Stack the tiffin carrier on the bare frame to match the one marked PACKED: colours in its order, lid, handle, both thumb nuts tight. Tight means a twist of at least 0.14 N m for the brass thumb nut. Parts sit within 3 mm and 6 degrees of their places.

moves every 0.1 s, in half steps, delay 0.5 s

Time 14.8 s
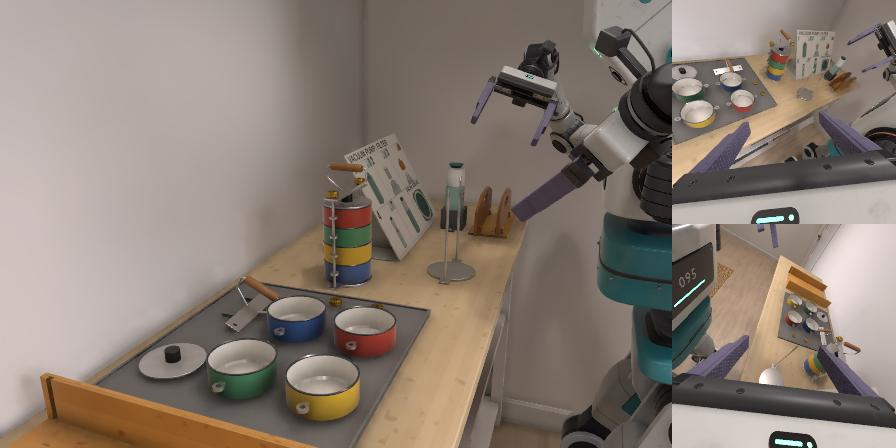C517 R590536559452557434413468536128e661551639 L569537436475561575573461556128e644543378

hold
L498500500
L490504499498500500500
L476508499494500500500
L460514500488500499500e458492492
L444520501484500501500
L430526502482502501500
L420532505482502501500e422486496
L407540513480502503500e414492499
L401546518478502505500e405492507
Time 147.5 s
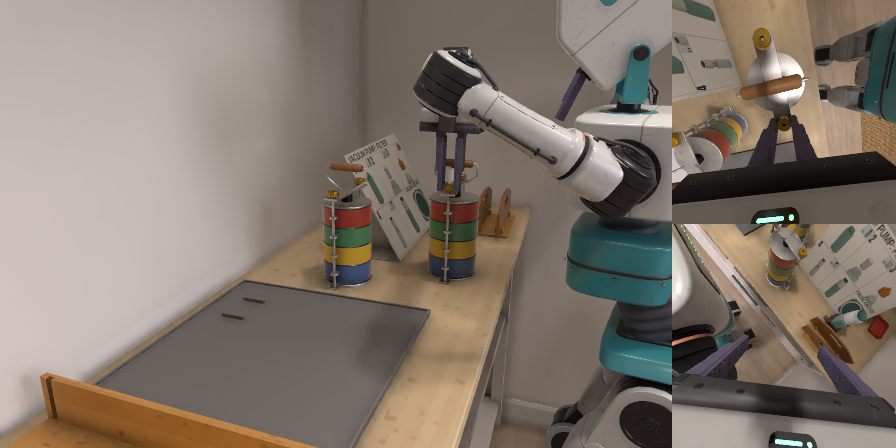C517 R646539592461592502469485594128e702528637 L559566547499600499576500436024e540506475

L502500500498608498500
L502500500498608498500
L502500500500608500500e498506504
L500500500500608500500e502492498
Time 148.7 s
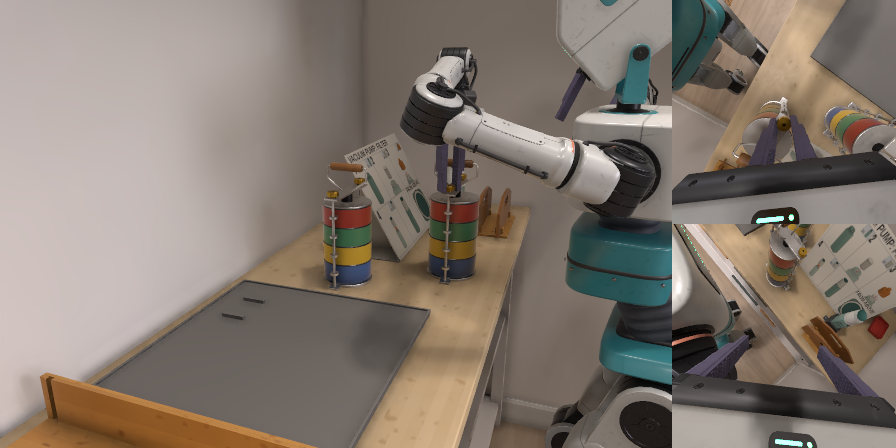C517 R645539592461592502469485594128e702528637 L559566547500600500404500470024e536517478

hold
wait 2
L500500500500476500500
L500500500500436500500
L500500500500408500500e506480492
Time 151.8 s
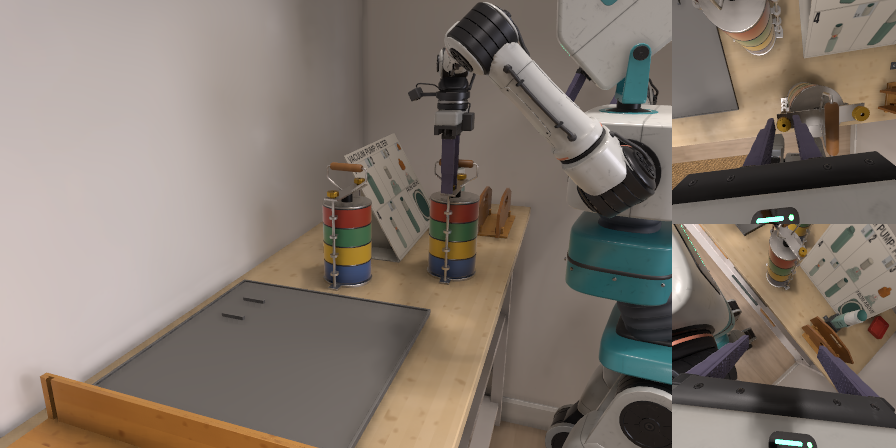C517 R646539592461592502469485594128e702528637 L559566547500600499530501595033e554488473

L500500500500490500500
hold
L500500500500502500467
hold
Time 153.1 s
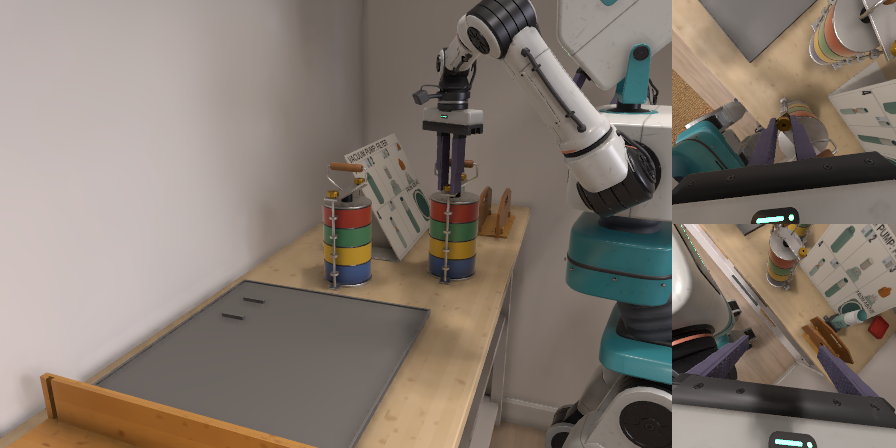C517 R646539592461592502469485594128e702528637 L559566547500600500441500581025e560483474

L500500500500602500500
L500500500500602498500e476526501
L500500500500602498500
L500500500500602500500
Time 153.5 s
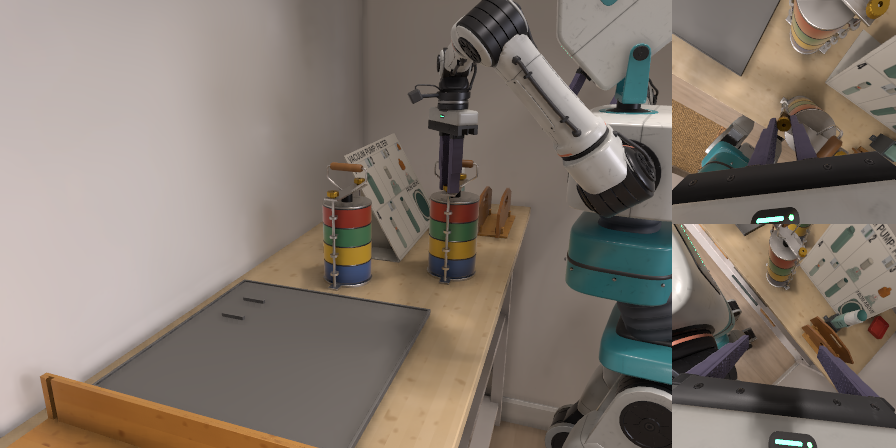C517 R645539592461592502469485594128e702528637 L559566547500600499488501599025e554488473

L500500500500602500500
L500500500500600498500
L500500500500600498500e484524503
L500500500500602498500
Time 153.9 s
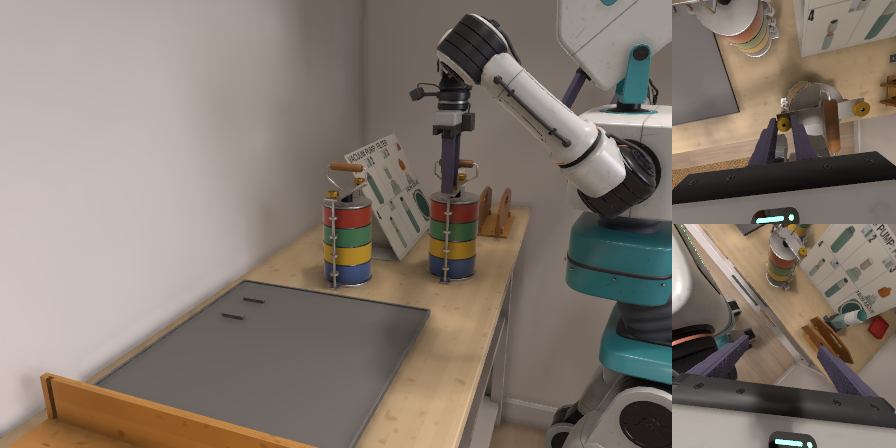C517 R645539592461592502469485594128e702528637 L559566547500600500553500585025e549493473

L500500500500602498500
L500500500500602498500
L500500500500602498500e490522505
L500500500500602500500
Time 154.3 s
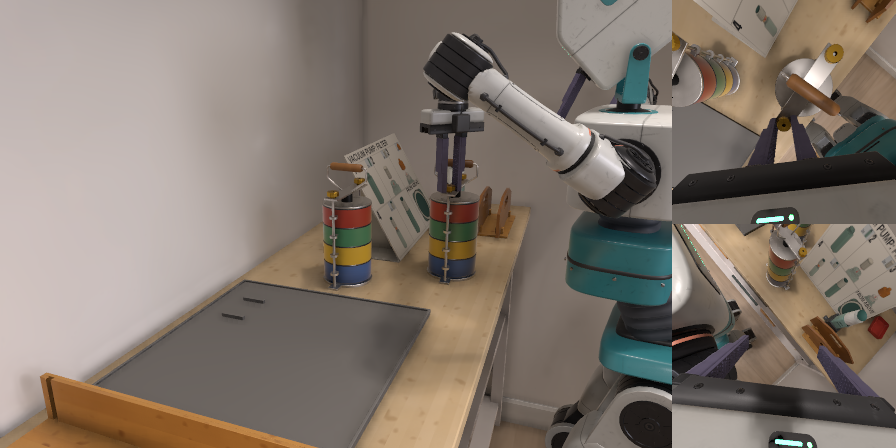C517 R646539592461592502469485594128e702528637 L559566547500600500597500523025e544500473

L500502500500602500500
L500502500498602498500
L500502500498602500500e492518508
L500502500500602500500
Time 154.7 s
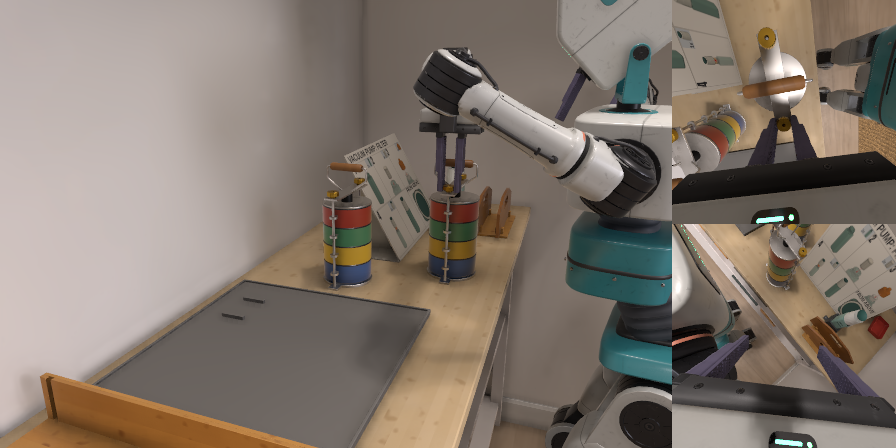C517 R645539592461592502469485594128e702528637 L559566547500600500580500440025e540506474

L500502500500602500500
L500502500500602500500
L500502500500602500500e494518508
L500502500498600500500e498506504
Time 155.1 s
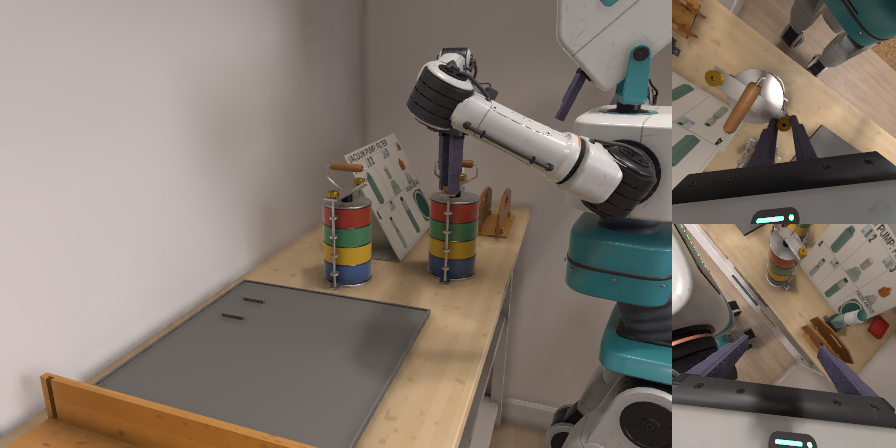C517 R646539592461592502469485594128e702528637 L559566547500600500525500403025e538511476

L500502500498600500500e502496500
L500502500500578500500
L500502500500538500500
hold
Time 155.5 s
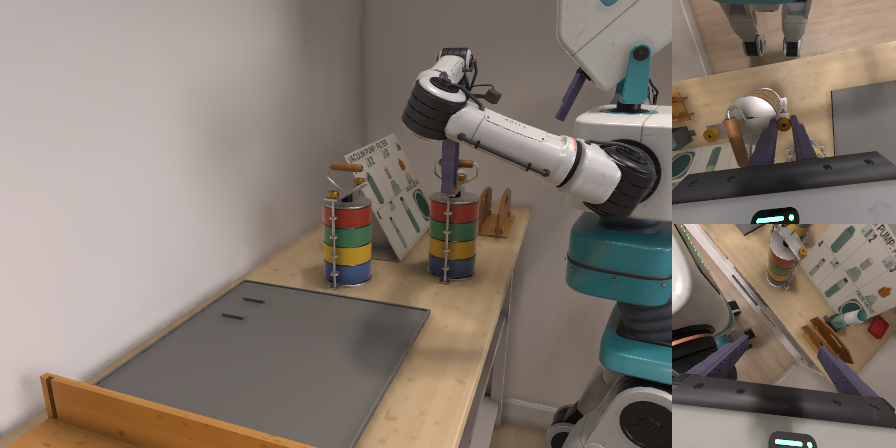C517 R646539592461592502469485594128e702528637 L559566547500600500442500419025e536516477

hold
L500502500500500500510
L500502500500500500508
hold
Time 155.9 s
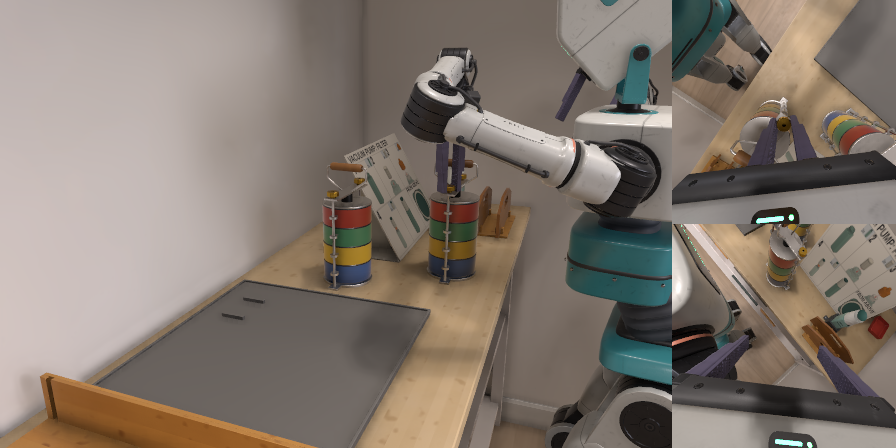C517 R646539592461592502469485594128e702528637 L559566547500600500406500466025e536516477

hold
hold
L500500500
L500498500500492500500
L500498500500456500500
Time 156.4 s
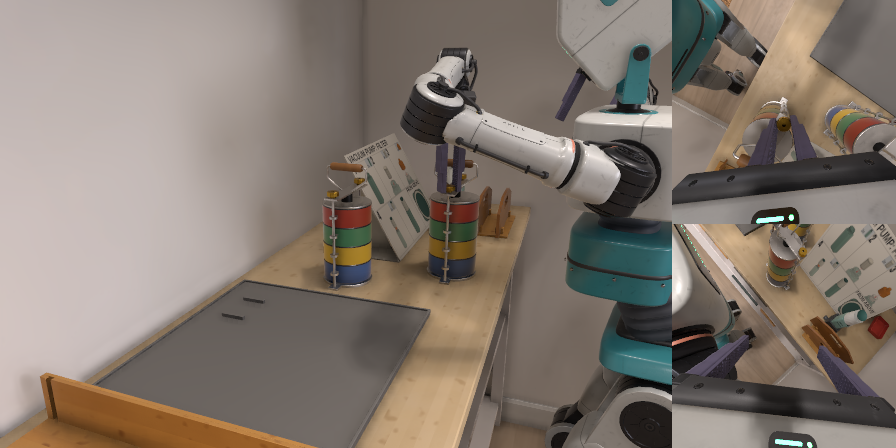C517 R646539592461592502469485594128e702528637 L559566547500600500404500471025e536517478

L500500500500418500500e506480494
L500500500500402500500
L500500500500400500500
L500500500500398500500e510476493
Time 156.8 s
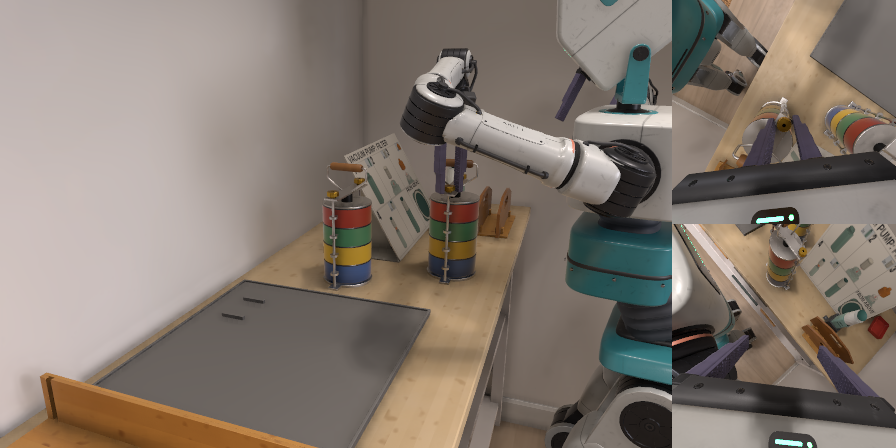C517 R646539592461592502469485594128e702528637 L559567547500600500405500468033e536516478

L500498500500398500500
L500498502500398500500
L500500500500398500500e512476493
L500500500500398500500
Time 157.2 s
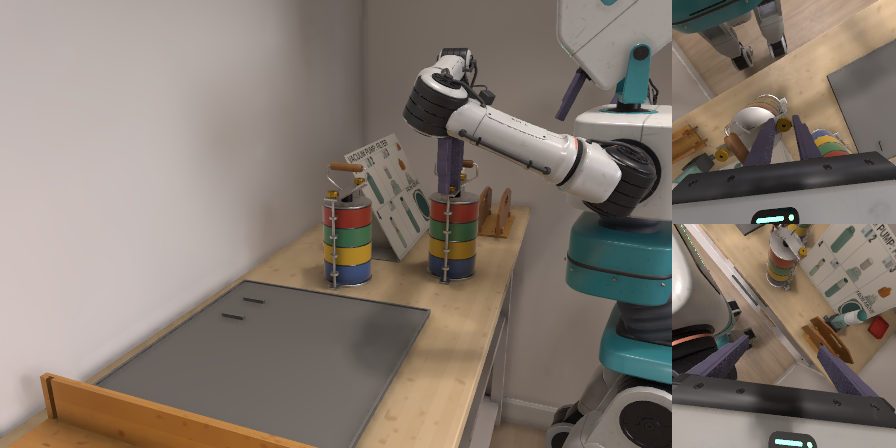C517 R646539592461592502469485594128e702528637 L559567547500600500447499415033e537512476

L502498500500400500500
L500500500500400502500e514474493
L500500500500398502500
L500500500500398500500
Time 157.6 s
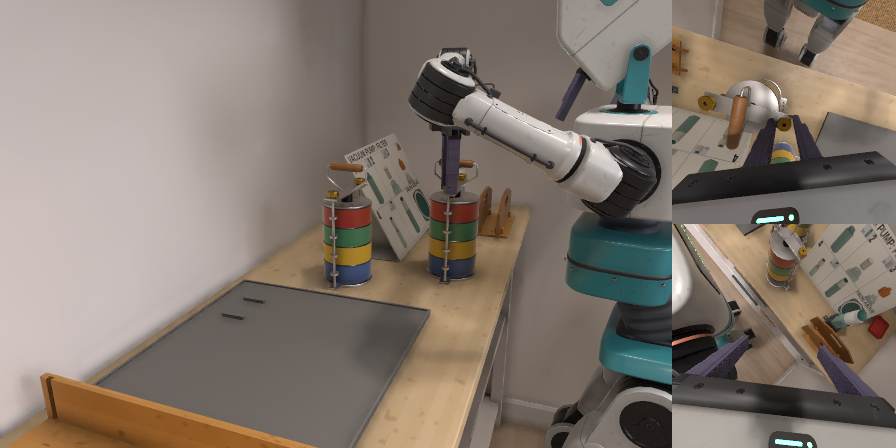C517 R645539592461592502469485594128e702528637 L559567547500600499522499402033e540507475

L500500500502398500500e516472493
L500500500500398502500
L500500500500398502500
L500500500500398500500e522472497
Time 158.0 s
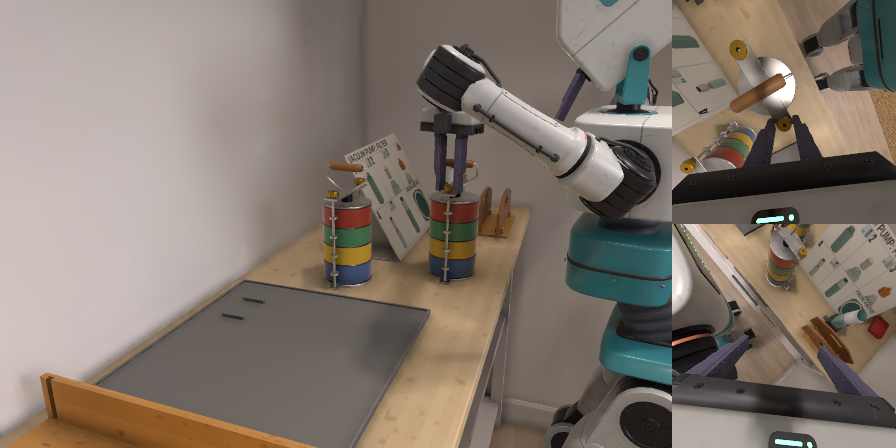C517 R645539592461592502469485594128e702528637 L559566547500600499578500437033e542503474

L500500500500400500500
L500498500500400500500
L500498500500398502500
L500500500500398502500e534468500
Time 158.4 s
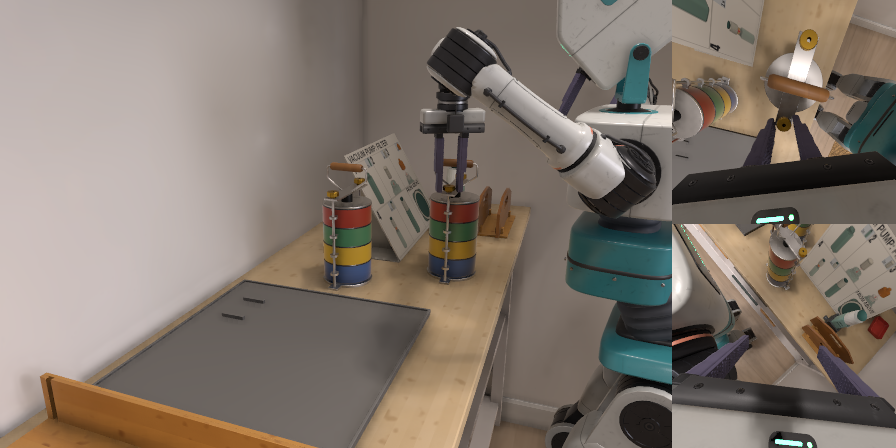C517 R646539592461592502469485594128e702528637 L559566547500600499599500510033e546497473

L500500500500398500500
L500498500500398500500
L500500500500400500500e524478503
L500500500500400502500e514488503
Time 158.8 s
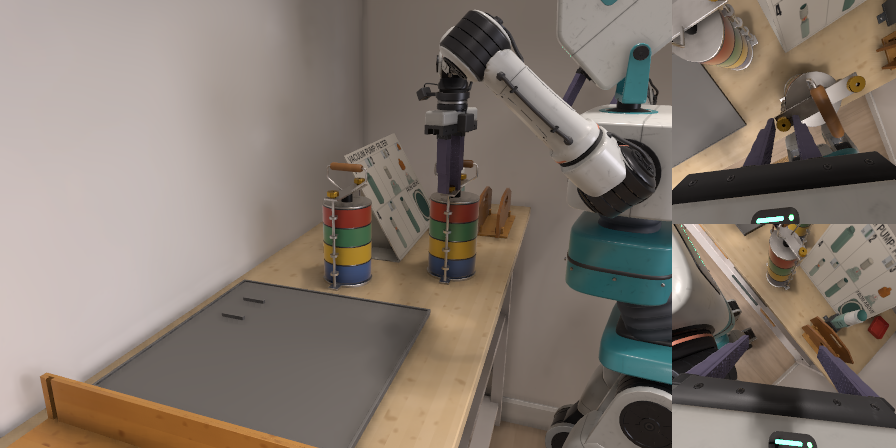C517 R645539592461592502469485594128e702528637 L559566547500600499556500583033e552490473

L500500500500406502500e502498500
L500500500500442500500
L500500498500480500500
L500500500
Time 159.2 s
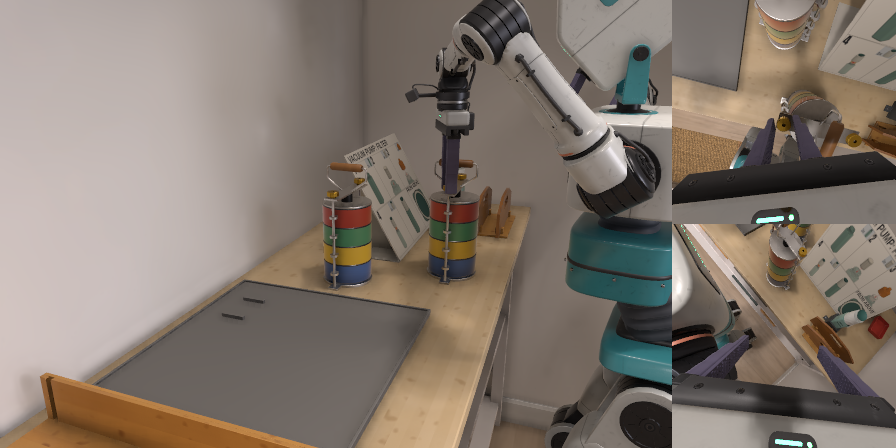C517 R646539592461592502469485594128e702528637 L559566547500600500482500598033e559484473

L500500500500500500467
hold
hold
hold
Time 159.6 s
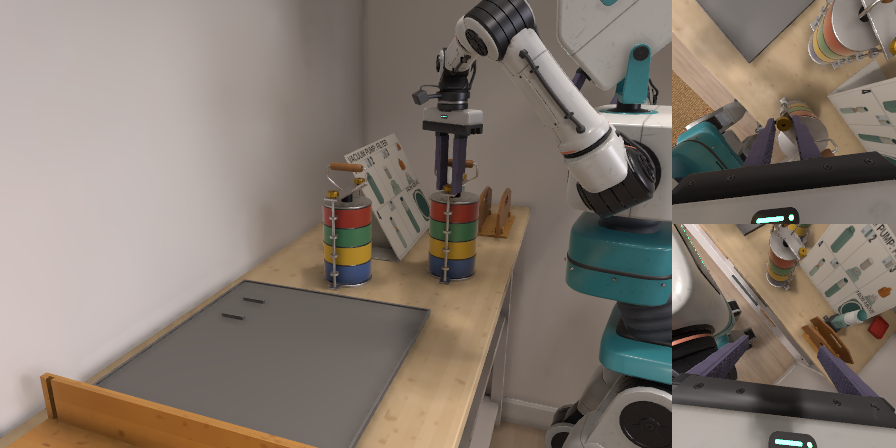C517 R645539592461592502469485594128e702528637 L559566547500600500441500580033e560483473

hold
hold
L500500500500508500500
L500500500500544500500
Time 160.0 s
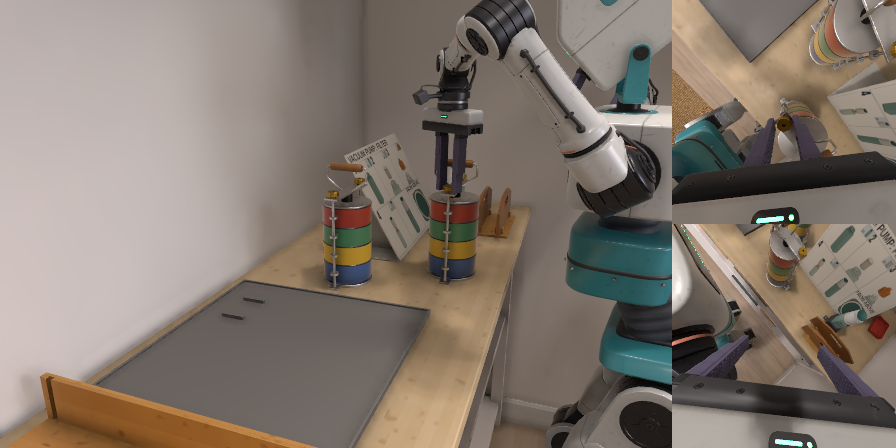C517 R645539592461592502469485594128e702528637 L559566547500600500440500580025e560483473

L500500500500582500500
L500500500500598498500
L502500500500600498500
L502500500500602498500
L502500500500602500500e476526501
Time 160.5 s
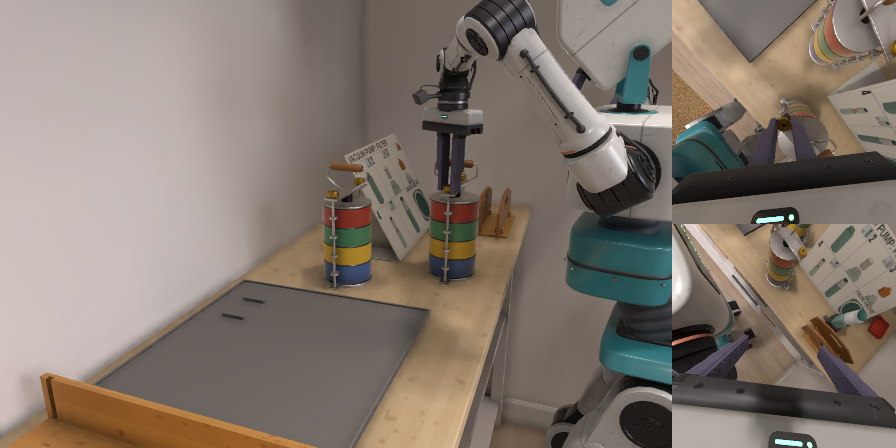C517 R646539592461592502469485594128e702528637 L559566547500600500442500582024e559483473

L500500500500602500500
L500500500500602498500
L500500500500602498500
L500500500500600500500e484524503
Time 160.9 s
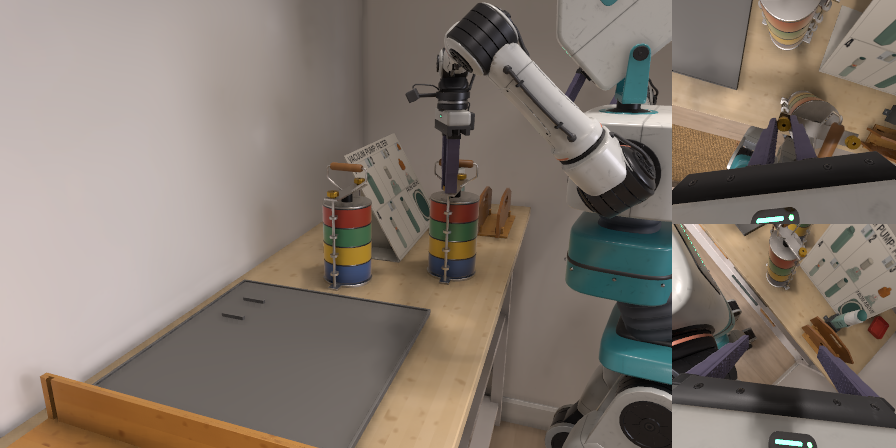C517 R645539592461592502469485594128e702528637 L559566547500600500517500599024e551491473

L500500500500600500500
L500500500500602500500
L500500500500602498500e484524505
L500500500500602498500
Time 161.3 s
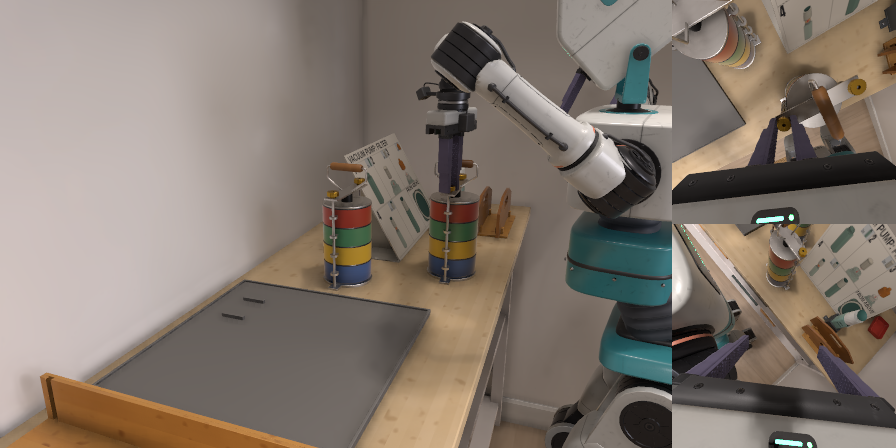C517 R646539592461592502469485594128e702528637 L559566547500600500575500566024e547496473

L500502500500602500500
L500502500500602500500
L500502500500602498500e492520506
L500502500500602498500
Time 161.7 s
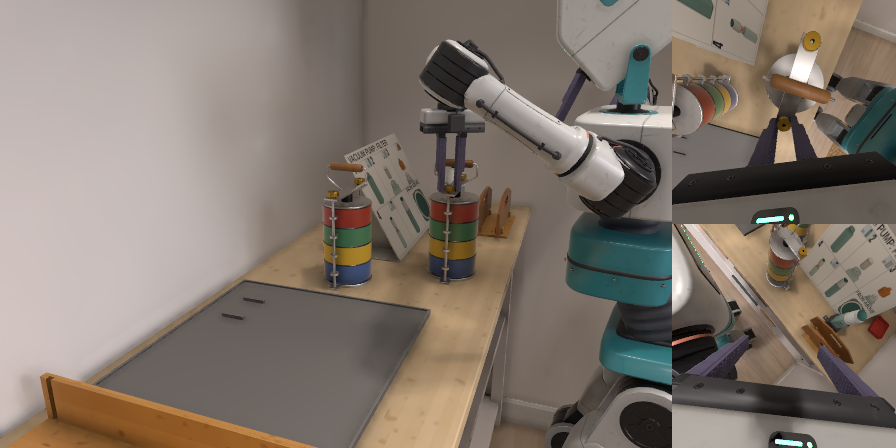C517 R646539592461592502469485594128e702528637 L559566547500600500600500495024e543502474

L500502500500602500500
L500502500500602500500
L500502500498602500500
L500502500498600500500e494516508
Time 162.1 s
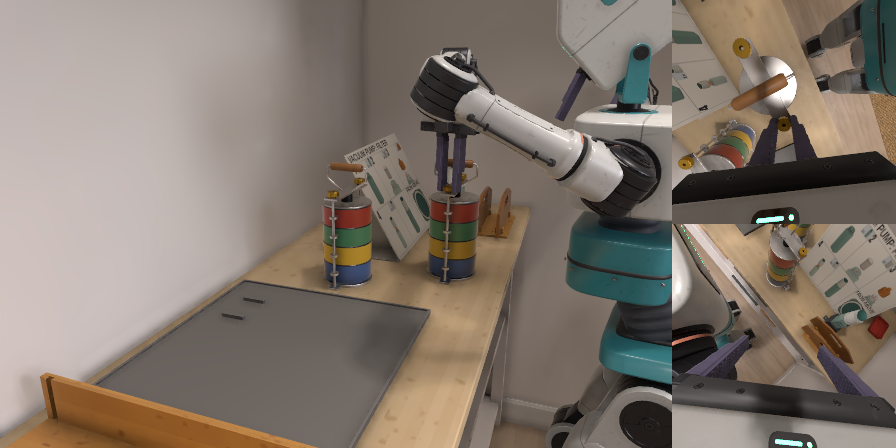C517 R646539592461592502469485594128e702528637 L559566547500600500567500426024e539508475

L500502500500600500500
L500502500500602500500e496514506
L500502500500602498500e500500500
L500502502500596498500
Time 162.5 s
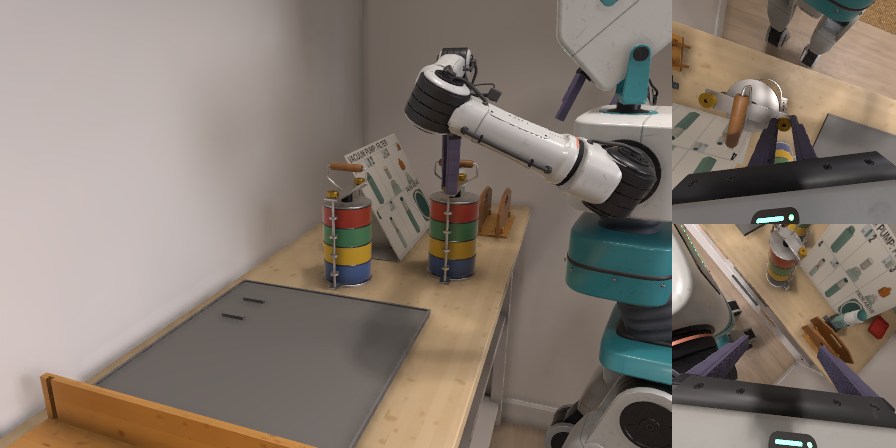C517 R646539592461592502469485594128e702528637 L559566547500600500486500401024e537514477

L500502502500560500500
hold
hold
hold
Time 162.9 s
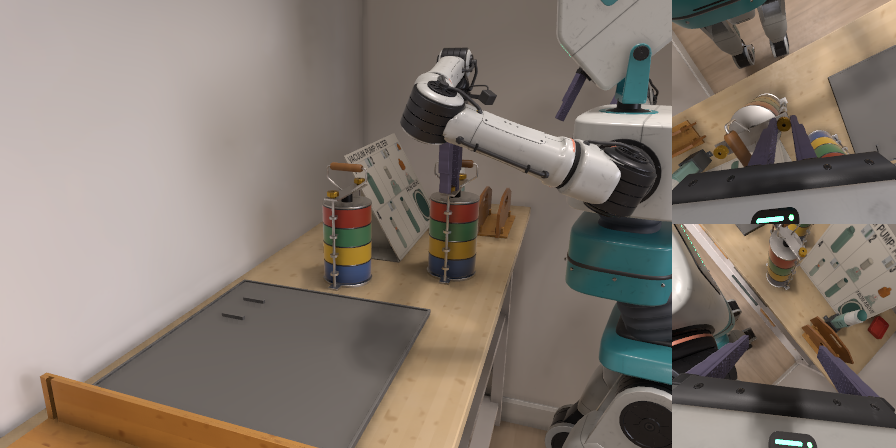C517 R645539592461592502469485594128e702528637 L559566547500600500421500439024e536516477

L500502500500500500510
L500502502500500500509
hold
hold
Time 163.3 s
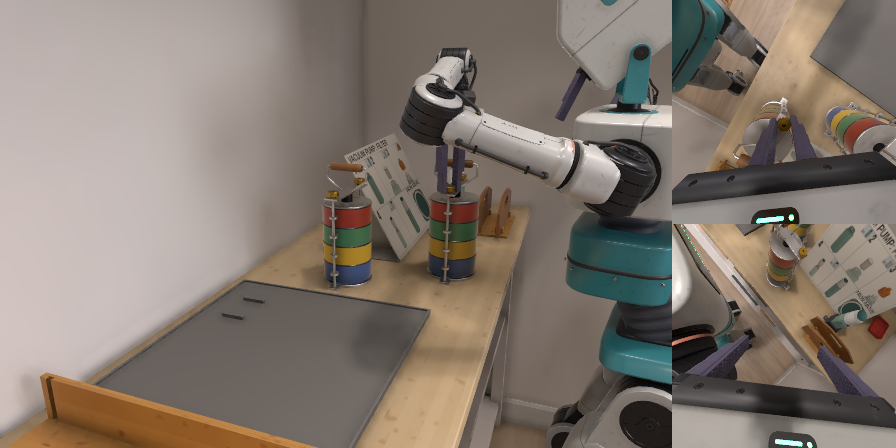C517 R646539592461592502469485594128e702528637 L559566547500600500404500471024e536517478

L500498500500476500500
L500498498500434500500e506480492
L500500500500406500500
L500500500500400500500
L500500500500398500500e510476493
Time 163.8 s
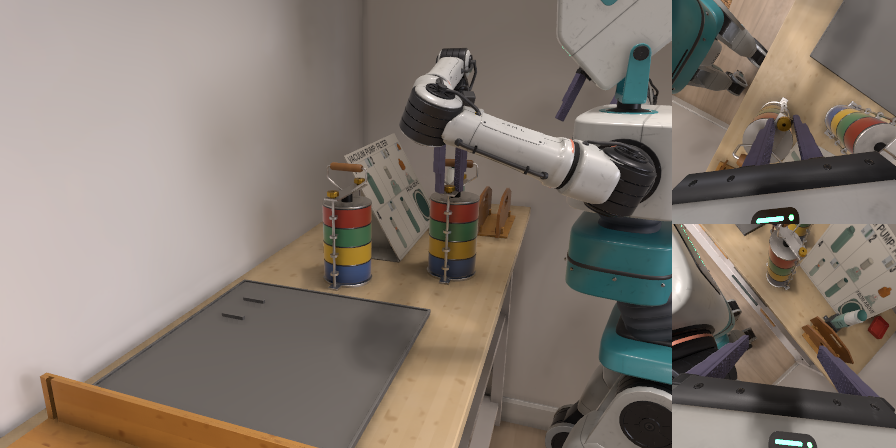C517 R646539592461592502469485594128e702528637 L559567547500600500404500471034e536517478

L500500500500398502500
L500498500500398502500
L500500500500398500500
L500500500500398500500e511474491
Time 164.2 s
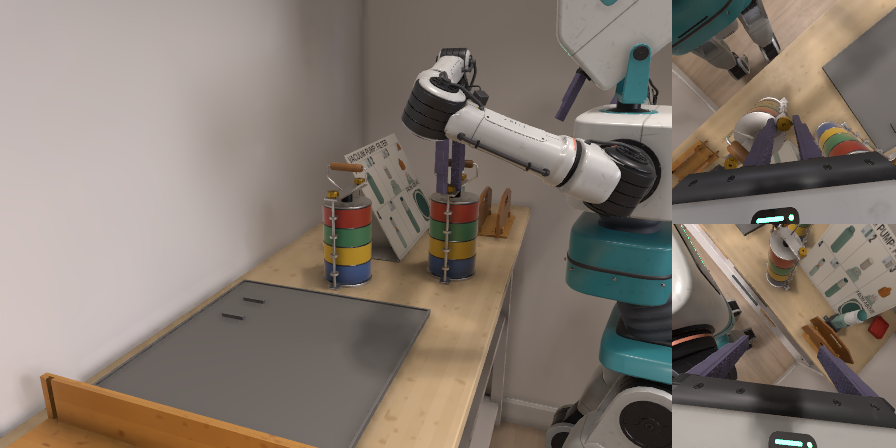C517 R646539592461592502469485594128e702528637 L559567547500600500425500434033e537514477

L500500500500398500500
L502498500502400500500
L500500500500400500500e514476493
L500500500500398500500
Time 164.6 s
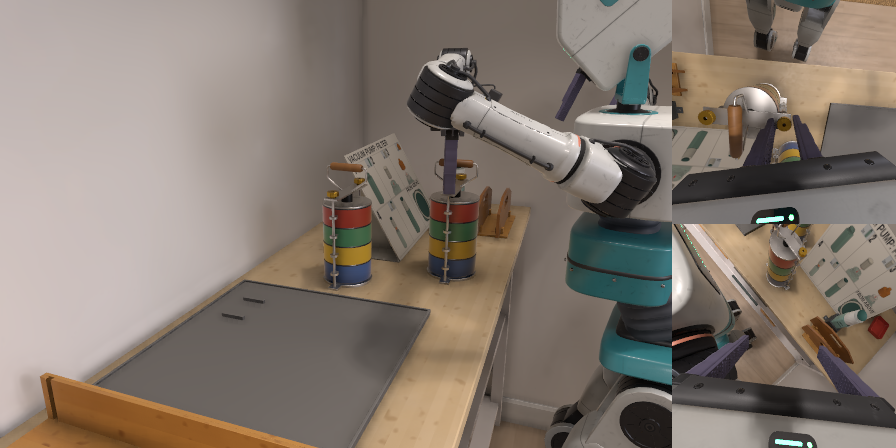C517 R646539592461592502469485594128e702528637 L559566547499600499493499400033e539509476

L500498500500398502500
L500500500500398502500e520472495
L500500500500398500500
L500500500500400500500
